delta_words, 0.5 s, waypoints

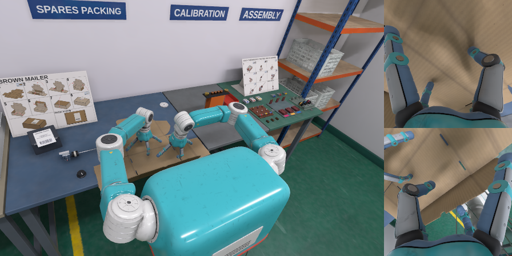R 18 766 759, -12 98 16, 55 20 -81, 61, tips 0 -40 123, 96 0 109, 0 35 123, -92 0 113. L -146 862 859, 0 100 0, -48 0 87, 96, tips 0 55 124, 95 0 110, 0 -54 123, -95 0 110. Base. Camera 1663, 9 63 78, 99 -14 0

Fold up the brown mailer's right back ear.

R right 30 down 10 away 100 tipaway 6 ccw 35 tipleft 5 open 5t500500500i500500501m500505500r495500496 L right 10 up 20 near 50 ccw 9 open 20t500510500i501500499m500490500r499500499 B500500500
